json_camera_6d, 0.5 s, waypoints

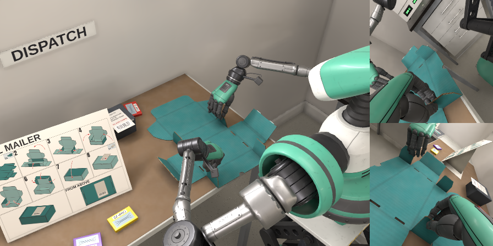R 154 -33 1592, 2 76 65, -78 42 -46, 0, tips 15 51 123, 20 65 124, 3 60 130, -13 62 123, -27 83 110. L 86 157 1391, -12 61 78, -80 41 -44, 0, tips 15 -41 123, 21 -52 125, 4 -53 126, -12 -47 122, -27 -49 110. Base. Camera 1137, 1 -72 -69
{"right": {"position": [0.154, -0.033, 1.592], "rotation": [0.622, 0.497, -0.605, -0.783, 0.418, -0.461], "gripper": 0.000, "thumb": [0.015, 0.051, 0.123], "index": [0.020, 0.065, 0.124], "middle": [0.003, 0.060, 0.130], "ring": [-0.013, 0.062, 0.123], "little": [-0.027, 0.083, 0.110]}, "left": {"position": [0.086, 0.157, 1.391], "rotation": [0.593, 0.675, -0.438, -0.797, 0.414, -0.440], "gripper": 0.000, "thumb": [0.015, -0.041, 0.123], "index": [0.021, -0.052, 0.125], "middle": [0.004, -0.053, 0.126], "ring": [-0.012, -0.047, 0.122], "little": [-0.027, -0.049, 0.110]}, "base": [0.000, 0.000, 0.000]}

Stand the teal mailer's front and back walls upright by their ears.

{"right": {"position": [0.171, -0.047, 1.607], "rotation": [0.654, 0.478, -0.586, -0.756, 0.442, -0.483], "gripper": 0.000, "thumb": [0.020, 0.086, 0.102], "index": [0.020, 0.063, 0.123], "middle": [0.007, 0.023, 0.106], "ring": [-0.012, 0.056, 0.121], "little": [-0.027, 0.082, 0.110]}, "left": {"position": [0.118, 0.147, 1.402], "rotation": [0.634, 0.653, -0.414, -0.764, 0.443, -0.470], "gripper": 0.000, "thumb": [0.020, -0.078, 0.101], "index": [0.019, -0.030, 0.114], "middle": [0.005, -0.037, 0.117], "ring": [-0.012, -0.048, 0.122], "little": [-0.027, -0.050, 0.109]}, "base": [0.000, 0.000, 0.000]}
